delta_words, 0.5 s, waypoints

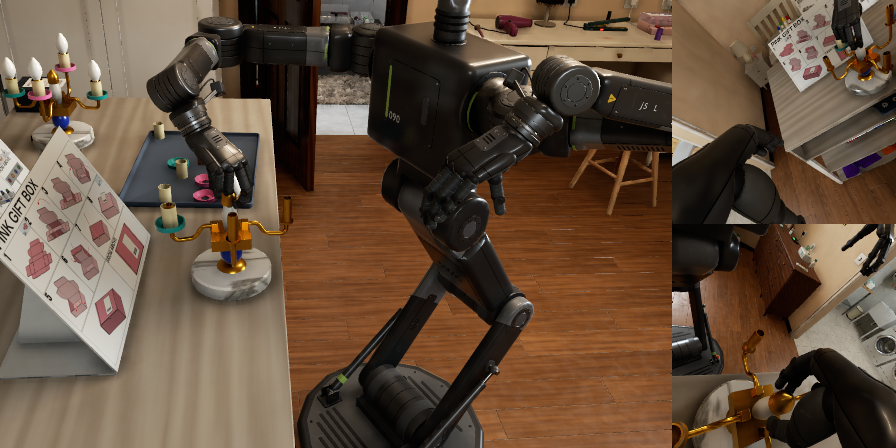R -172 604 1064, 0 100 0, 86 0 -50, 32, tips 15 23 124, 24 70 125, 6 70 125, -10 41 66, -21 39 60. L 213 469 815, -1 100 0, 97 1 23, 96, tips 15 12 123, 21 -106 124, 4 -106 125, -13 -107 122, -28 -104 102. Base. Camera 1652, 3 52 85, 100 -5 0

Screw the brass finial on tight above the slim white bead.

R near 1 ccw 34 close 1t500500500i500500500m500500500r500500499l500500500 L near 1 tipaway 0 B500500500
